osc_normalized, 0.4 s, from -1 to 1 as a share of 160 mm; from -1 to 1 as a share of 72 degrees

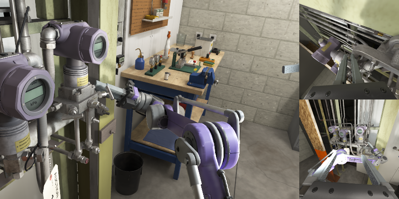R 249 -74 1368, 29 94 -20, 94 -32 -15, 80. L 614 294 1210, -10 89 44, 43 44 -79, 10. Camera -60 426 1495, 82 -39 -42, -38 -92 10

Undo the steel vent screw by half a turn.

[0.000, 0.000, 0.000, 0.000, 0.000, 0.000, -1.00, 0.000, 0.000, 0.001, 0.038, -0.043, 0.001, 1.00]
